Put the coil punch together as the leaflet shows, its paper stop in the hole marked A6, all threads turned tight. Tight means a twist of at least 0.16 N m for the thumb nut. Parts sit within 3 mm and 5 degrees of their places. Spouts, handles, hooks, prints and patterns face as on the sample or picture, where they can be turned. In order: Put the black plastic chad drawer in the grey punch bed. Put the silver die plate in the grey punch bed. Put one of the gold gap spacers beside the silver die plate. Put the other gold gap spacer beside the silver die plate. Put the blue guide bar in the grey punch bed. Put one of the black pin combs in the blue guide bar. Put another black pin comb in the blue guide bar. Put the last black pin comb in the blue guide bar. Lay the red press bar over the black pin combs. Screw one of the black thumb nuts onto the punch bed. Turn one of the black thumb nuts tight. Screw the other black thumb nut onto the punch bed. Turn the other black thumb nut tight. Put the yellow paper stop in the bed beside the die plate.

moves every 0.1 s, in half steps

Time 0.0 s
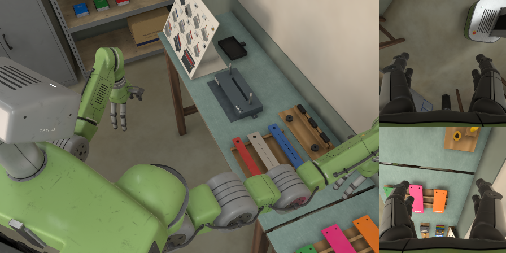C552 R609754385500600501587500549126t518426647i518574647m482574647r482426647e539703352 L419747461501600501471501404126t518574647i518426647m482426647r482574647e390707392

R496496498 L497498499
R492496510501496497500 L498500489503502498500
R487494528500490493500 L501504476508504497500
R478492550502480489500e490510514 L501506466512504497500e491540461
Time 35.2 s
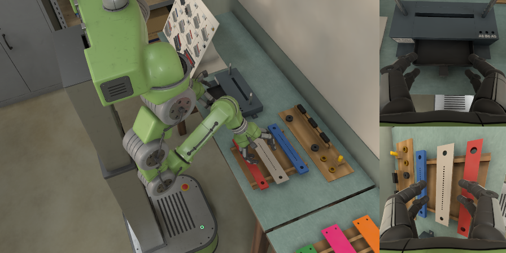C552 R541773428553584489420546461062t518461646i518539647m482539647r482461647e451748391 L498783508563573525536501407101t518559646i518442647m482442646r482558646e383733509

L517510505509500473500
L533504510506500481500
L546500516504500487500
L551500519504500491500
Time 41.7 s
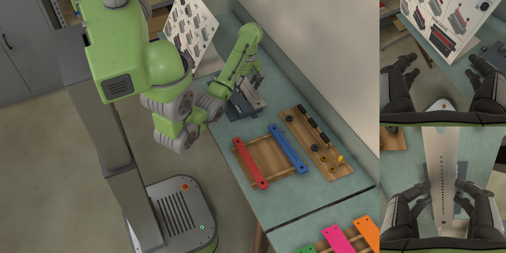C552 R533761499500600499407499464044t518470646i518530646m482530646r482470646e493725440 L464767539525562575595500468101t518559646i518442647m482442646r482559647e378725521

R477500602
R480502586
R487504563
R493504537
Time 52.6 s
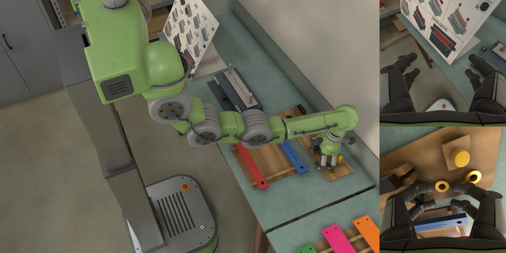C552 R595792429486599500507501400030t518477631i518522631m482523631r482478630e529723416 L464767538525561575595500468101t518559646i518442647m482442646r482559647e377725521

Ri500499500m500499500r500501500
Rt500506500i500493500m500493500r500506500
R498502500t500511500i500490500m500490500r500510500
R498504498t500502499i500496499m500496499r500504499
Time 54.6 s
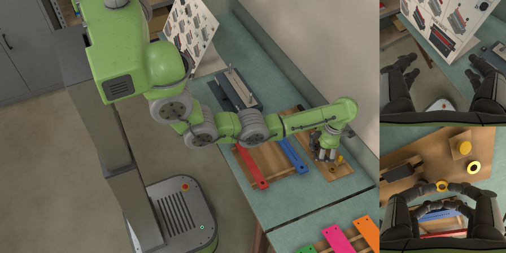C552 R593785431486599499506500400018t518483631i518516631m482508627r482492627e526723417 L465767538525561575595500468101t518559646i518442647m482442646r482559647e377725521

R443438559t500505498i500493497m500501501r500498501
R430448573t500506497i500492496m500499499r500501499
R425456578t500507497i500491495m500497498r500503498
R425466580i500490494m500497498r500504498
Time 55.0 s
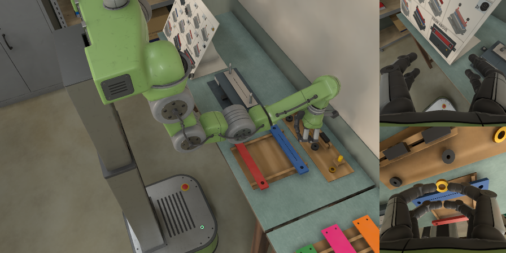C552 R578773447487599499506500400017t518483631i518516631m482508627r482492627e516723421 L464767539525561575595500468101t518559646i518442647m482442646r482559647e377725521

R424472582t500507496i500489494e455482524 Le500502500
R422476583m500498499e455478524 Le500504500
R420480583e457478523 Le500504500
R420484583e459486523 Le500504500
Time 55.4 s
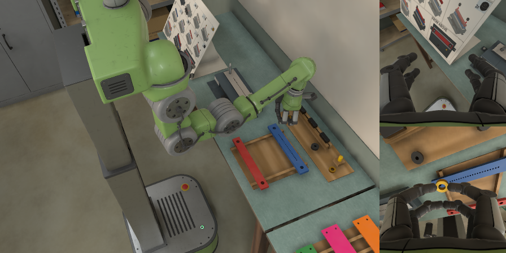C552 R562769464487599499506500400017t518483630i518516630m482507626r482493626e506720426 L464767539525562575595500468101t518559646i518442647m482442646r482559647e377726521

R420484583e463488524 Le500504500
R420488581e467494525 Le499494496
R422490581t500506498i500491496m500501501r500499501e471498525
R425492580e475494528 Le500500500
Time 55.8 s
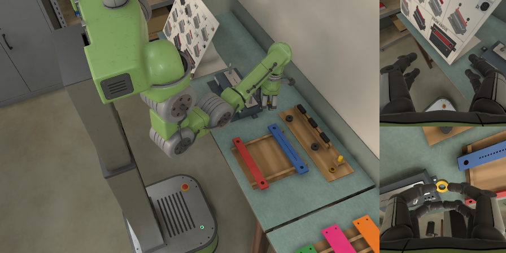C552 R546766482487599499506500400017t518483631i518516631m482507627r482493627e499718431 L464767539525562575595500468101t518559646i518442647m482442646r482559647e377726521

R425492578t500506497i500490495m500500501
R435494565t500505497i500492496m500501500r500499500
R453496548m500501500
R470498529
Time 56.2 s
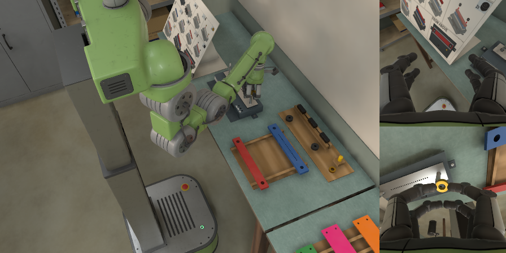C552 R534766494486599499506500400017t518483631i518516631m482508627r482492627e495718436 L464767539525562575595500468101t518559646i518442647m482442646r482559647e377726521

R485498514t500504498i500495497m500503501r500497501
R495498503
Rm500502501
Rr500499501
hold
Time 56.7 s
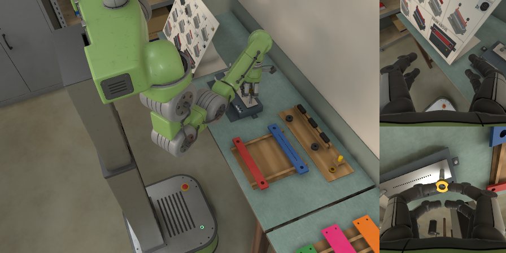C552 R533766496486599499506500400018t518483631i518516630m482511628r482489629e495718437 L464767539525562575595500468101t518559646i518442647m482442646r482559647e377726521

hold
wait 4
R501510496
R501522496
R501530496
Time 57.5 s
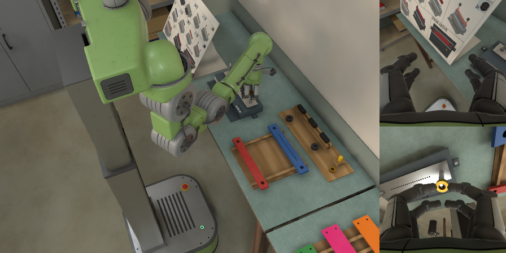C552 R533769496486599499507500400018t518483631i518516630m482511628r482489629e495720437 L464767539525562575595500468101t518559646i518442647m482442646r482559647e377726521

R500534498
R498546498
R499556496i500494498
R499552496t500505498i500493497m500499499r500502499
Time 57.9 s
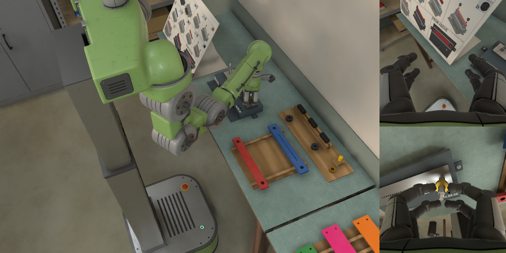C552 R533779496486599499507500400018t518482631i518516630m482511628r482489629e494724437 L464767539525562575595500468101t518559646i518442647m482442646r482559647e377726521

R501536496i500492497m500498499
R501518496t500507497m500497499r500503498
Rt500504498i500495498m500501501r500499500
hold
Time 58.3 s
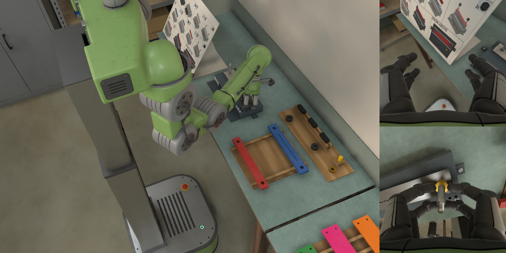C552 R533782496486599499507500400018t518482631i518516630m482509628r482490627e494727436 L464767539525562575595500468101t518559646i518442647m482442646r482559647e377726521

Rt500505498i500494498m500501501r500499501
Rt500505498i500495498m500499500r500501500
Rt500502499i500498499
R499498496t500499500i500501500m500500499r500500499
Rm500502500r500498500
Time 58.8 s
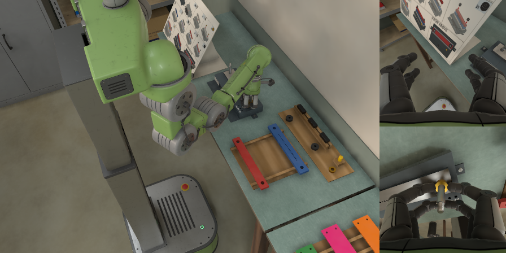C552 R533782496486599499507500400019t518481631i518516630m482509628r482491628e494727436 L464767539525562575595500468101t518559646i518442647m482442646r482559647e378726521

R500494498t500498500i500502500m500503500r500497500
R500474498t500498499i500503499m500504500r500497500
R501450496t500495499i500506500m500508501r500492501
R504426491500500498500i500506501m500510502r500490502
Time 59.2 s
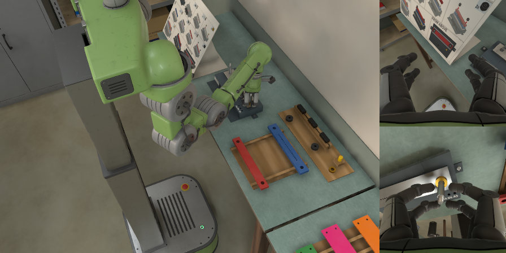C552 R534779495486599499506500400024t518479631i518518630m482513628r482488628e494725436 L464767539525562575595500468101t518559646i518442647m482442646r482559647e377726521

R511410484499500496500t500498500i500505501m500509502r500490502
R527414464499500492500m500506502r500494502
R545436445500500488500
R558466427501502484500m500502501r500498501
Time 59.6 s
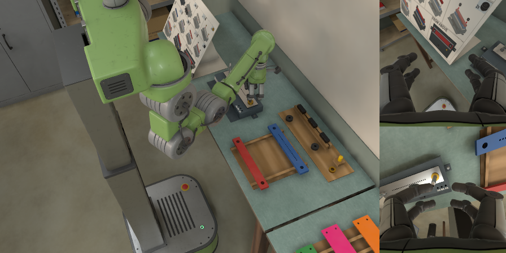C552 R538762491491600500506500400032t518475631i518524631m482522630r482478630e494717433 L464767539525562575595500468101t518559646i518442647m482442646r482559647e377726521

R568486417500502480500
R573498414498500477500m500501500
R572500416500500478500
R572500416500502478500
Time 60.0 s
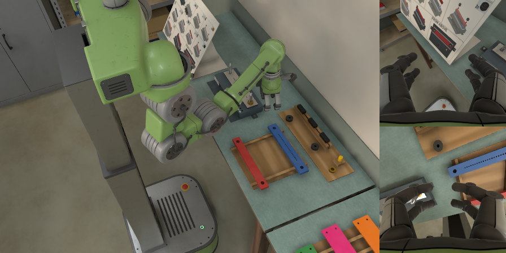C552 R554759472507600501506500400033t518476631i518524631m482524631r482476631e493719425 L464767538525562575595500468101t518559646i518442647m482442646r482559647e377726521

R571500413500502478500
R573500414500502476500
R573502414500502476500
R572502416500500478500
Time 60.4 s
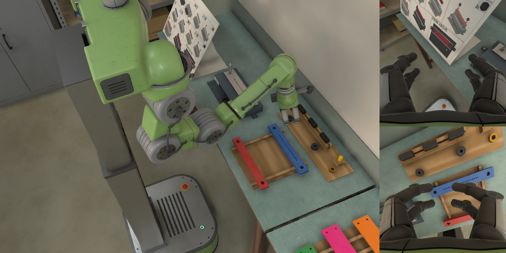C552 R570759455523597501504500400033t518476631i518524631m482524631r482476631e492723418 L464767538525562575595500468101t518559646i518442647m482442646r482559647e377726521

R570508415500500478500
R570516417500502478500
R568526417500502478500
R567536421500502478500
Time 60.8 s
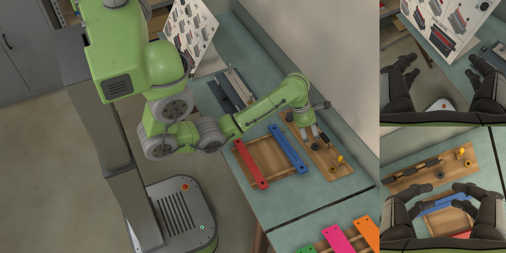C552 R585762437537593501504500400033t518476631i518524631m482524631r482476631e493728413 L464767538525562575595500468101t518559646i518442647m482442646r482559647e377726521

R564548426500502478500
R562554430500502478500
R555552435500502480500
R544542447501500484500
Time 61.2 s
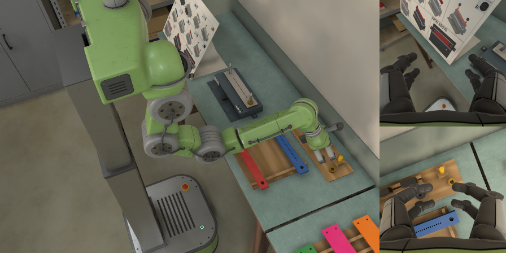C552 R598772422550587501502500400033t518476631i518524631m482524631r482476631e493734409 L464767538525562575595500468101t518559646i518442647m482442646r482559647e377726521

R531532463500500490500
R518518481499500492500
R506508491
R501502496
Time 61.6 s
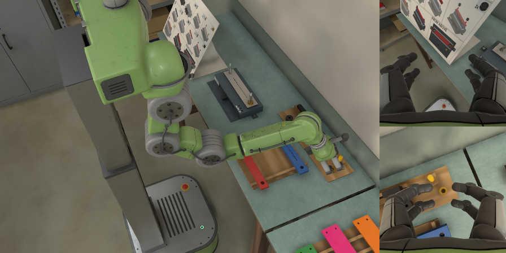C552 R603777417554584501502500400033t518476631i518524631m482524631r482476631e493736408 L464767538525561575595500468101t518559646i518442647m482442646r482559647e377726521

hold
hold
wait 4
R498500502
hold
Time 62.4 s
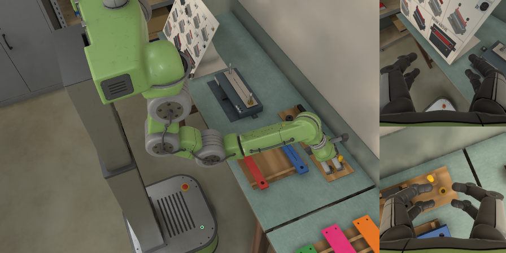C552 R603777417554584501502500400033t518476631i518524631m482524631r482476631e493736408 L464767538525561575595500468101t518559646i518442647m482442646r482559647e377726521

hold
hold
R498504500501500508500t500502499i500498499m500498499r500502499
R498508500501500516500t500504498i500494498m500495498r500505498
R498514500500500524500t500501500i500498500m500498500r500501500
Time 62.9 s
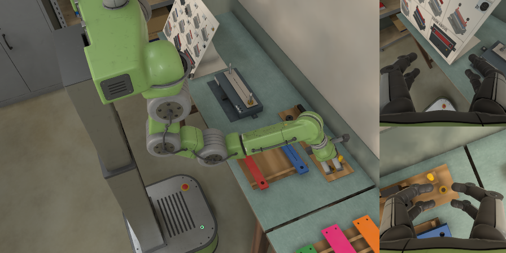C552 R603778417550587501502500400029t518477630i518522630m482522630r482478630e496735408 L464767538525561575595500468101t518559646i518442647m482442646r482559647e377726521

R496520499499500530500t500502499i500496499m500496499r500504499
R496522499499500536500t500499501i500502501m500502501r500498501
R496522499499500538500
R496522497499500536500r500498501
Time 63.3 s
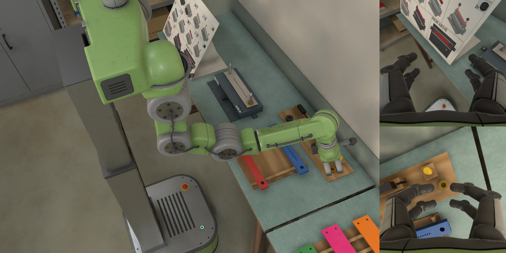C552 R602783417527596501502500400027t518478630i518521630m482521630r482478630e508729409 L464767538525561575595500468101t518559646i518442647m482442646r482559647e377726521

R496522497499500536500
R494524499500500535500
R496526499499500528500
R496530499499500518500
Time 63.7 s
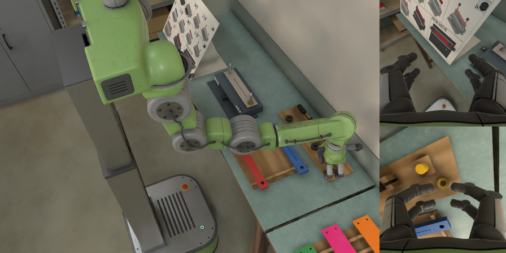C552 R600789417504600500502500400029t518477631i518522630m482522630r482478630e521722410 L464767538525561575595500468101t518559646i518442647m482442646r482559647e377726521

R496528499501502508500
R496518499
hold
hold
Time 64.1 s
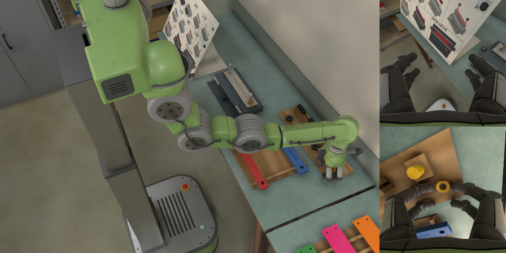C552 R600793417500600500502500400029t518477630i518522630m482523630r482478630e524722410 L464767538525561575595500468101t518559646i518442647m482442646r482559647e377726521

hold
R500500500t500504500i500497500m500498500r500503500
Rt500506500i500492500m500492500r500508500
R498502500i500493500m500490500r500510500
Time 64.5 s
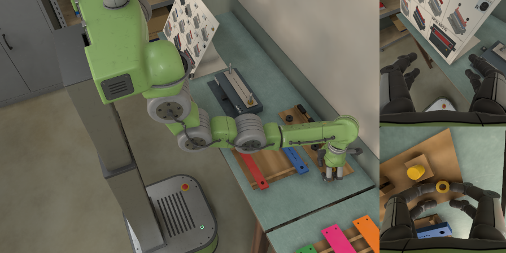C552 R600793417500600500502500400021t518482631i518518630m482519630r482482630e524722410 L464767538525561575595500468101t518559646i518442647m482442646r482559647e377726521

Rt500503500m500495500r500505500
Rt500498500i500501500m500495500r500504500
Rt500500499i500496499m500498499r500502499
Rt500503498i500492497m500495497r500506497
Rt500506497i500489495m500493495r500508495
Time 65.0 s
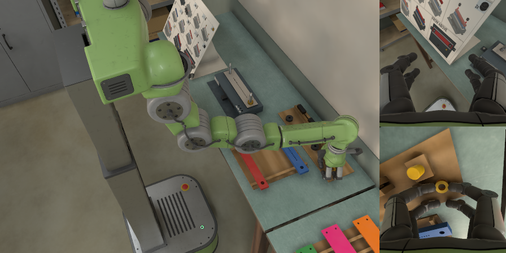C552 R600793417500600500502500400019t518481630i518516630m482512629r482488629e524722410 L464767538525561575595500468101t518559646i518442647m482442646r482559647e377726521

hold
Rt500508497i500489496m500493498r500506498
hold
hold
Ri500488495
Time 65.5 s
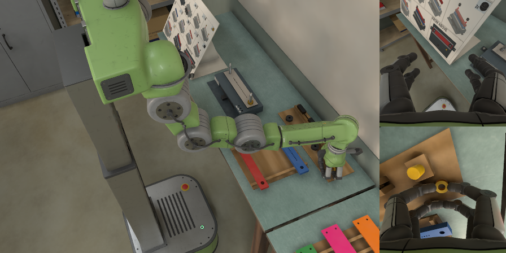C552 R600793417500600500502500400017t518482630i518515630m482506627r482494627e524722410 L464767538525561575595500468101t518559646i518442647m482442646r482559647e377726521

R498498500
R495490503
R492478509
R481466527
R465462547
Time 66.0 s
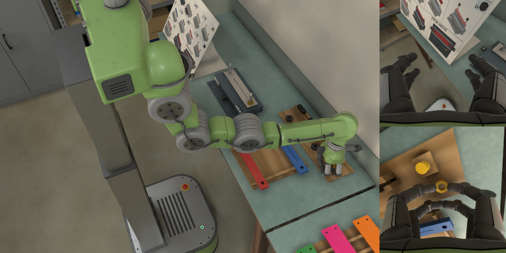C552 R599789420500600500502500400017t518482630i518515631m482506627r482494627e522721411 L465767538525561575595500468101t518559646i518442647m482442646r482559647e377726521

R451460568
R442460583
R437464590e458494529 Le500502498
R437468590
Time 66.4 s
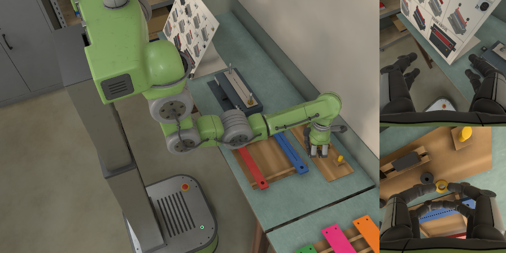C552 R588782436501600500502500400017t518482630i518515631m482506627r482494627e513722417 L464767538525561575595500468101t518559646i518442647m482442646r482559647e377726521

R437470590
R437470590
R437472590
R437474590
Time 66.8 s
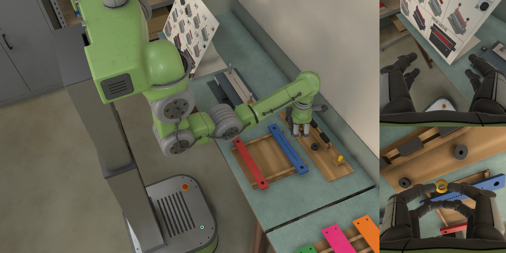C552 R575776455501600500502500400017t518482630i518515631m482506627r482494627e505722422 L464767538525561575595500468101t518559646i518442647m482442646r482559647e377726521

R437476590
R437476590
R437476592
R437478590
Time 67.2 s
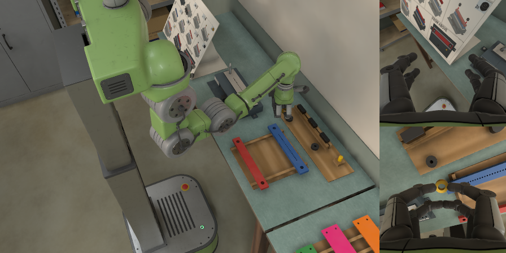C552 R562771474501600500502500400017t518482630i518515631m482506627r482494627e500721429 L464767539525562575595500468101t518559646i518442647m482442646r482559647e377726521

R437480590
R437480590
R437480592
R437482592
